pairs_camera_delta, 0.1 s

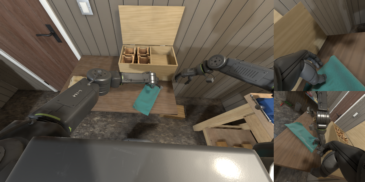R 291 -60 595, 0 54 84, -92 -33 21, 42, tips 13 12 104, 20 66 105, 6 67 105, -8 34 55, -18 33 50. L 142 -44 740, 0 54 84, -50 73 -47, 26, tips 12 -20 104, 19 -58 105, 5 -58 105, -9 -34 55, -18 -33 50. Base. Head 3 57. Camera 613, 0 -54 -84

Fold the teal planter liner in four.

R: position x=+0 y=+0 z=+0 grip=-1 thumb thumb_x=+0 thumb_y=+0 thumb_z=+0 index index_x=+1 index_y=-1 index_z=+0 middle middle_x=-1 middle_y=+1 middle_z=+0 little little_x=+0 little_y=+0 little_z=+0 | L: position x=-2 y=+3 z=+1 rotation rx=+0.1 ry=+0.0 rz=-0.1 grip=-6 thumb thumb_x=+0 thumb_y=-3 thumb_z=+0 index index_x=+0 index_y=+4 index_z=+0 middle middle_x=+0 middle_y=+4 middle_z=+0 ring ring_x=+0 ring_y=+0 ring_z=+1 little little_x=+0 little_y=+0 little_z=+0 | base forward=+0 left=+0 turn_left=+0.0
